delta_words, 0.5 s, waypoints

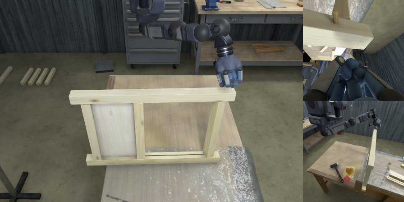R 314 630 799, 24 85 -47, 82 -44 -36, 0, tips 0 3 70, -12 3 64, 11 -20 104, 16 -2 89. Base. Camera 1100, 0 64 77, 100 1 0

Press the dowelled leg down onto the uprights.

R right 24 down 35 away 14 tipaway 2 ccw 1t500488563i518503463m496522419r472506430
